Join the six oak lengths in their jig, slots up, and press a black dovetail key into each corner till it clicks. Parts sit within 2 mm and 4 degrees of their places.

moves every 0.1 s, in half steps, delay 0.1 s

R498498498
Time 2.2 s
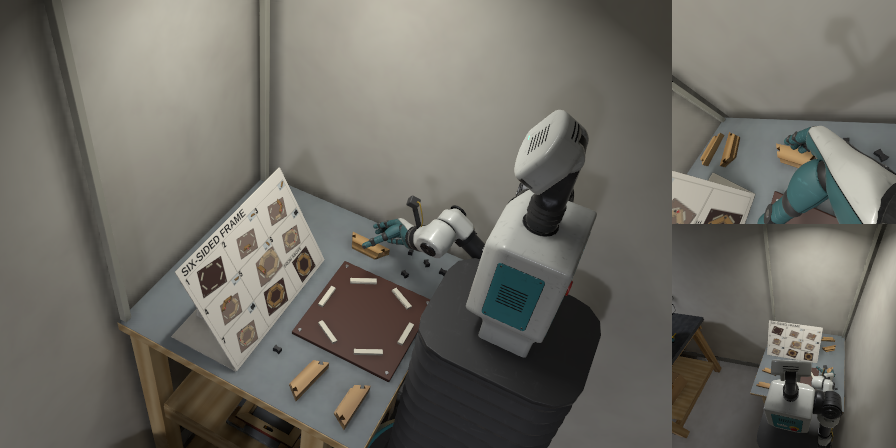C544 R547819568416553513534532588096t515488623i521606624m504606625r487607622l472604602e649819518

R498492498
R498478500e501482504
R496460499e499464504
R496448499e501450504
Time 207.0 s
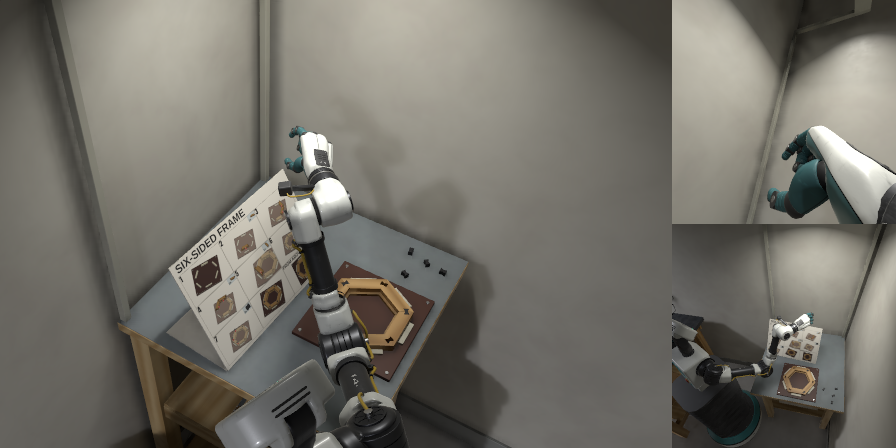C544 R491737553452552571511424564028t515517624i515577625m506543574r490541566l479539559e524798463

B475468520
B477470518
B479472516
B481475515
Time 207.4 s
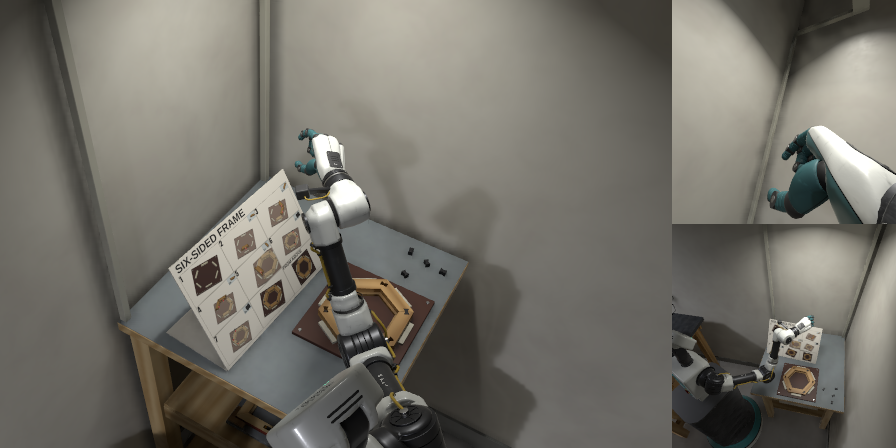C544 R497737552448553568507424565028t515517624i515577625m506543574r490541566l479539559e535798463

B483479513
B485482511
B488485509
B491488507
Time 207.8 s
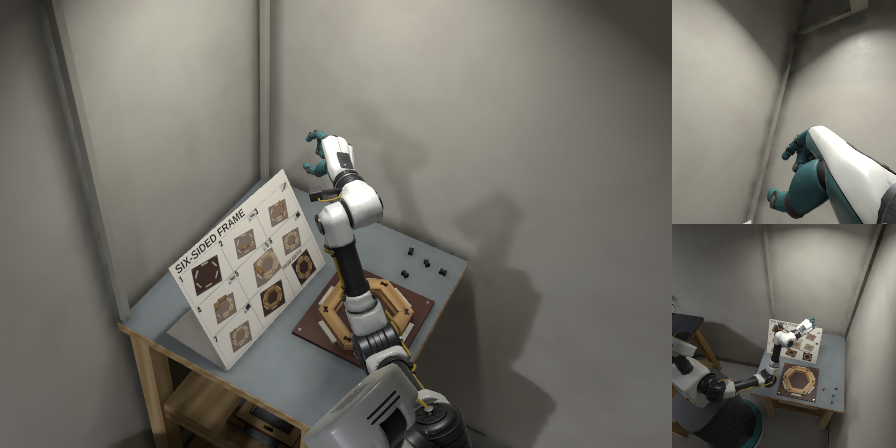C544 R502737551446553565504424565028t515517624i515577625m506543574r490541566l479539559e543798464

B494492505
B497496503
B498498501
B497497502
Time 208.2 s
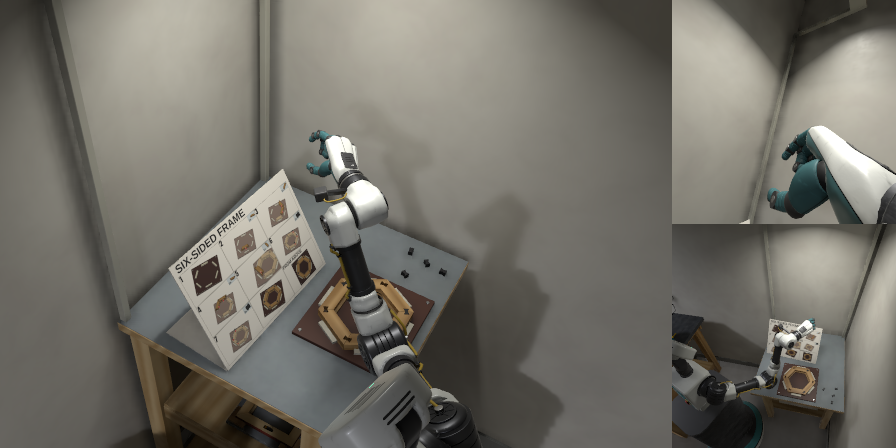C544 R503737551445553565504424565028t515517624i515577625m506543574r490541566l479539559e546798464

B495494504
B491491506
B488487508
B485483511
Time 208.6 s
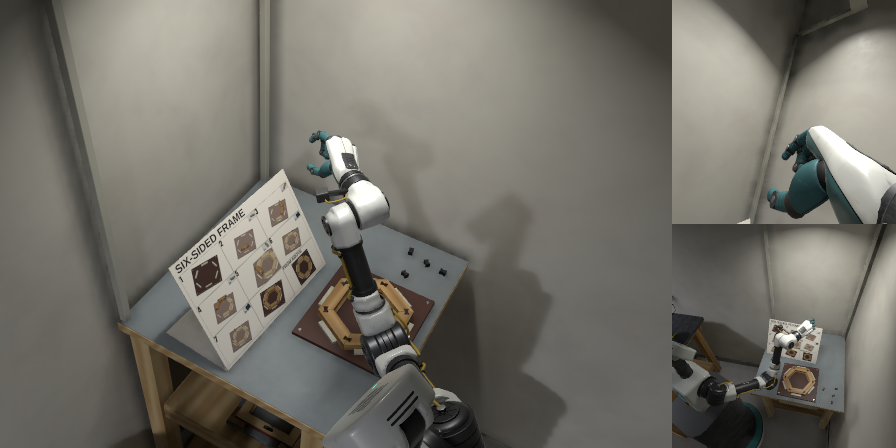C544 R504737550444553564503424565028t515517624i515577625m506543574r490541566l479539559e549798464

B482480513
B479478515
B477475517
B475472518
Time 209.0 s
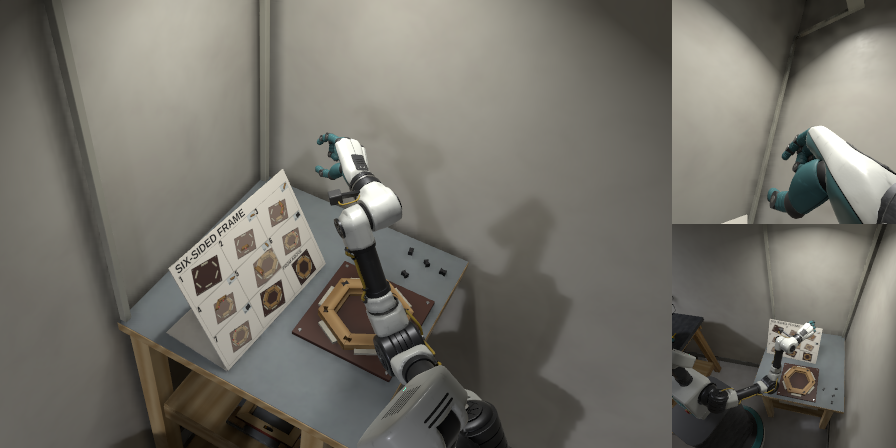C544 R508737549442553562501424565028t515517624i515577625m506543574r490541566l479539559e556798465

B472469520
B470466522
B469465522
B468464523
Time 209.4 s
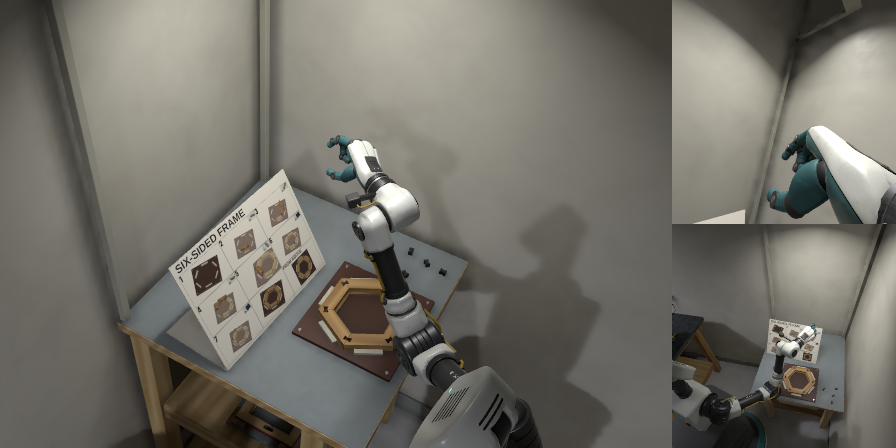C544 R515737546438553558496424565028t515517624i515577625m506543574r490541566l479539559e566798466

B467464524
B466462525
B465461525
B466461525
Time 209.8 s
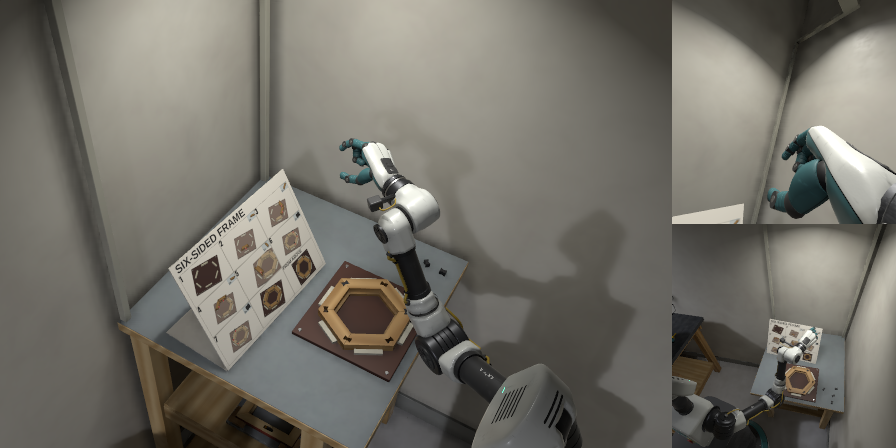C544 R521737544434553554492424564028t515517624i515577625m506543574r490541566l479539559e579798467

B465461525
B466462525
B466462525
B467463524
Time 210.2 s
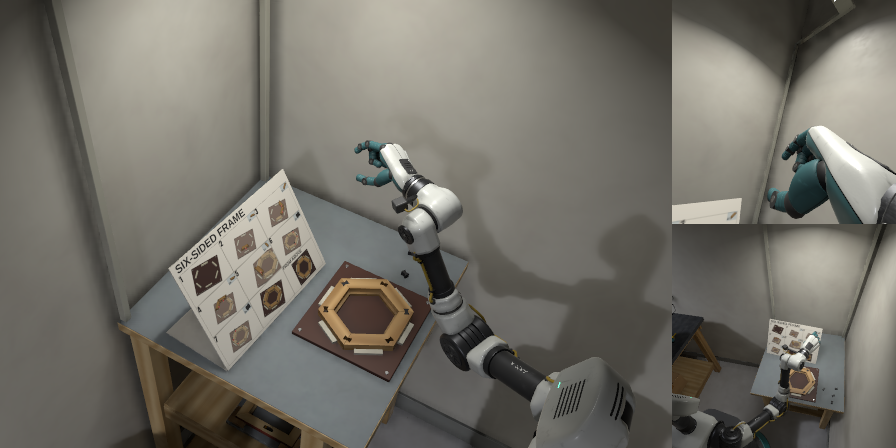C544 R531737543430553549487424564028t515517624i515577625m506543574r490541566l479539559e593798470

B469465522
B470467521
B472469520
B474472519
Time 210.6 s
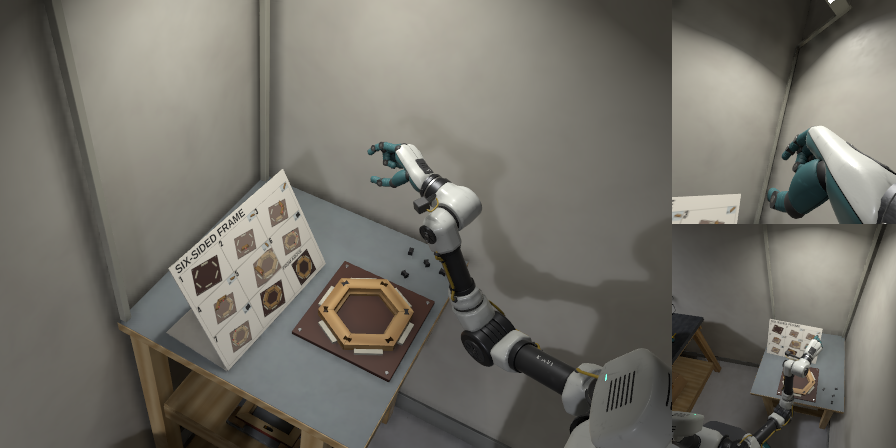C544 R538737543428553545484424563028t515517624i515577625m506543574r490541566l479539559e605798474

B477474517
B479476516
B482480513
B484483511
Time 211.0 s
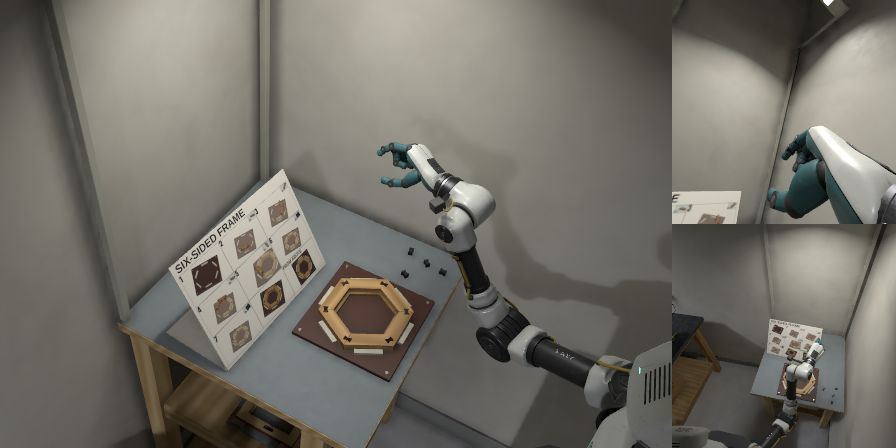C544 R544737542425553540480424562028t515517624i515577625m506543574r490541566l479539559e614798477

B487487509
B490490507
B494493504
B497496502
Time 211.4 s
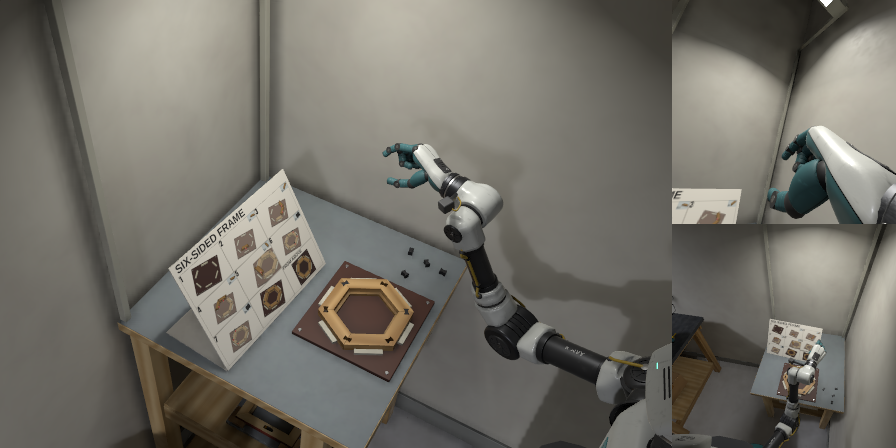C544 R547737542424553539478424561028t515517624i515577625m506543574r490541566l479539559e619798479

hold
hold
hold
hold
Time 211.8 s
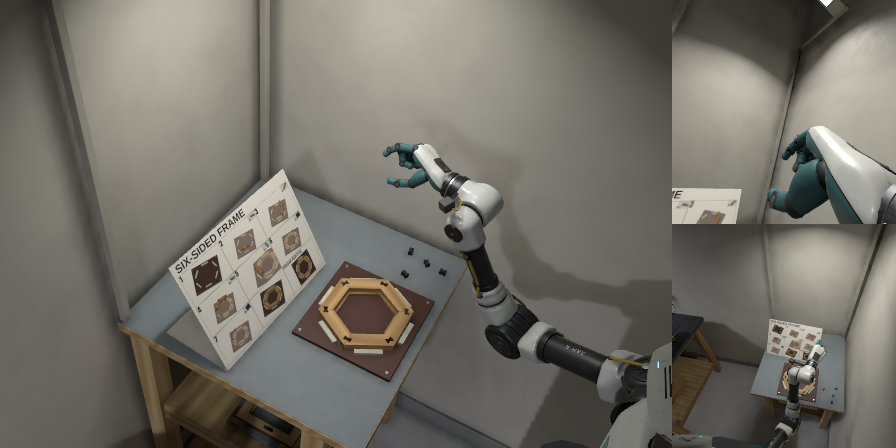C544 R547737542424553538478424561028t515517624i515577625m506543574r490541566l479539559e620798479

hold
hold
hold
hold
R505518503496504499500
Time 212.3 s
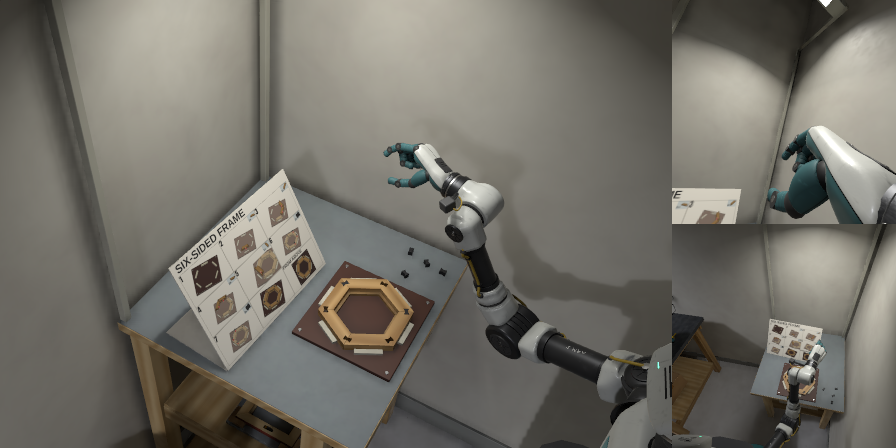C544 R547737542424553538478424561028t515517624i515577625m506543574r490541566l479539559e620798480

R512542513490510500500
R518572524482518500500
R522586531478522500500
R524600533476524499500
